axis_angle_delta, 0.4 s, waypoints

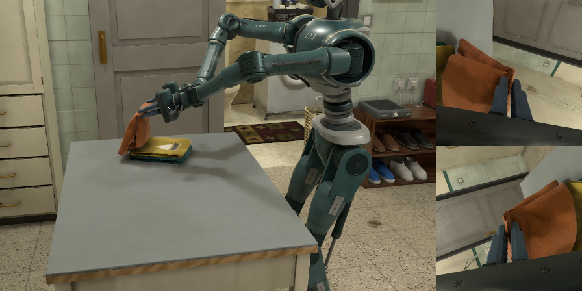R 672 -138 186, 91 -24 -33, -32 8 -94, 7. L 703 -12 187, 91 -23 -33, 32 -7 94, 7. Base. Camera 665 1680 709, -13 -92 -36, -99 14 1

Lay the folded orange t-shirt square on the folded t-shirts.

right position: -9.8 1.9 -8.0; rotation: 0.24 0.95 0.18 4.9; gripper: 0.5
left position: -10.0 2.1 -8.1; rotation: 0.24 0.94 0.24 5.0; gripper: 0.4
base: 0.0 0.0 0.0
